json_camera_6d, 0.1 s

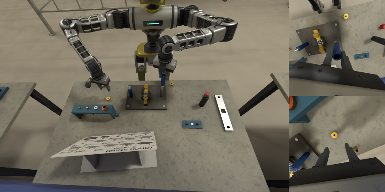R -266 -51 883, 7 54 84, -95 -23 23, 50. L 110 -112 745, 7 54 84, 89 34 -29, 25. Base. Camera 800, -7 -54 -84
{"right": {"position": [-0.266, -0.051, 0.883], "rotation": [-0.319, 0.809, -0.493, -0.945, -0.234, 0.227], "gripper": 0.050}, "left": {"position": [0.110, -0.112, 0.745], "rotation": [0.441, -0.770, 0.460, 0.894, 0.336, -0.295], "gripper": 0.025}, "base": [0.000, 0.000, 0.000]}

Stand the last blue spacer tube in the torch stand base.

{"right": {"position": [-0.266, -0.020, 0.904], "rotation": [0.060, 0.838, -0.542, -0.996, 0.088, 0.025], "gripper": 0.050}, "left": {"position": [0.104, -0.112, 0.746], "rotation": [0.453, -0.763, 0.460, 0.889, 0.348, -0.298], "gripper": 0.015}, "base": [0.000, 0.000, 0.000]}
